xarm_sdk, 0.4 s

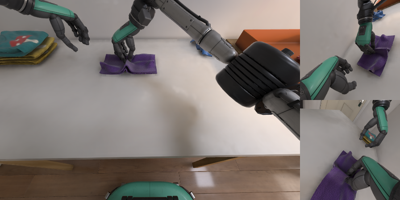R 648 99 826, 0 1 -100, 0 100 1, 3, tips 14 36 124, 21 53 126, 7 55 127, -13 47 122, -28 49 109. L 639 254 893, 6 -5 -100, -85 52 -8, 32, tips 15 -23 125, 21 -70 125, 4 -71 125, -12 -71 122, -28 -72 109. Base. Head 0 32. Camera 246 0 1085, 59 0 -81, 0 -100 0
right.set_servo_cartesian([647.7, 98.5, 825.9, 179.6, -0.2, 179.7])
right.set_gripper_position(25)
right.move_thumb(13.7, 35.8, 124.1)
right.move_index(20.8, 52.7, 126.3)
right.move_middle(6.7, 54.6, 126.9)
right.move_ring(-12.8, 47.2, 121.5)
right.move_little(-27.7, 48.7, 109.0)
left.set_servo_cartesian([639.1, 254.0, 892.9, -175.6, -0.5, -121.7])
left.set_gripper_position(285)
left.move_thumb(15.1, -23.4, 124.6)
left.move_index(21.0, -70.3, 124.9)
left.move_middle(4.2, -70.7, 125.3)
left.move_ring(-12.4, -70.9, 121.7)
left.move_little(-28.0, -72.4, 108.9)
base.move(0.0, 0.0, 0.0)
head.move(-0.1, 32.0)

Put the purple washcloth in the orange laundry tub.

right.set_servo_cartesian([646.7, 98.4, 859.3, 178.8, -0.2, 180.2])
right.set_gripper_position(3)
right.move_thumb(19.6, 70.4, 106.9)
right.move_index(18.6, 31.4, 116.1)
right.move_middle(4.9, 40.0, 119.8)
right.move_ring(-12.7, 47.4, 121.2)
right.move_little(-27.7, 49.4, 109.0)
left.set_servo_cartesian([639.2, 254.1, 893.0, -175.6, -0.5, -121.7])
left.set_gripper_position(284)
left.move_thumb(14.9, -23.5, 124.5)
left.move_index(20.9, -71.0, 124.9)
left.move_middle(3.8, -71.2, 125.3)
left.move_ring(-12.4, -71.1, 121.8)
left.move_little(-27.9, -72.4, 108.9)
base.move(-0.1, 0.0, 0.0)
